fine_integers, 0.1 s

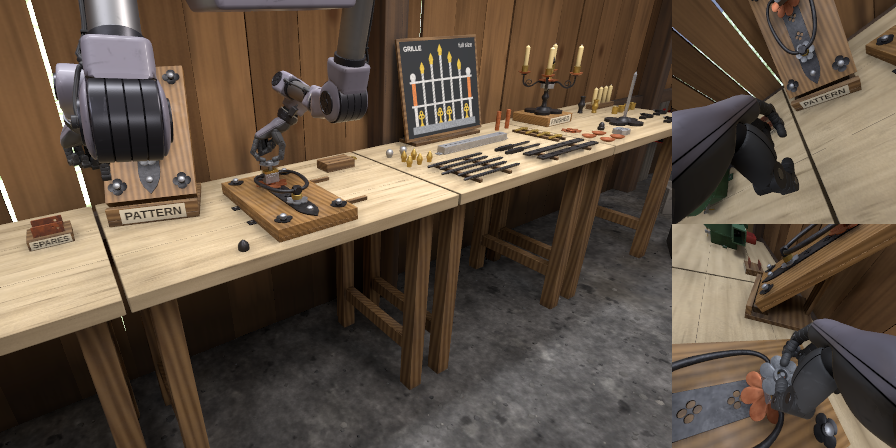R 449 -152 931, -20 13 -97, 59 81 -1, 9, tips 16 29 109, 22 60 110, 5 45 63, -12 43 56, -28 40 51. L 245 299 1033, 0 0 -100, -99 -10 0, 18, tips 16 -23 109, 23 -69 110, 5 -43 74, -11 -40 66, -27 -38 59. Base. Camera -744 327 1323, 78 -46 -43, -52 -85 -3
44915,-15154,93130,-9014,-27689,-878,876,1589,2868,10872,2203,5990,10992,500,4497,6277,-1180,4310,5556,-2776,4020,5086,24507,29872,103254,23329,-21032,-8,1776,1590,-2332,10863,2287,-6871,10980,500,-4346,7402,-1128,-3967,6562,-2708,-3773,5904,0,0,0

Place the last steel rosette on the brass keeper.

44903,-15157,92731,-9017,-27687,-873,0,1779,4168,10272,2110,4848,10358,500,4478,6321,-1158,4252,5583,-2757,4031,5088,24523,29869,103260,23330,-21031,-5,1778,1596,-2332,10857,2340,-6871,10977,500,-4387,7362,-1154,-3965,6573,-2737,-3789,5888,-4,-5,1
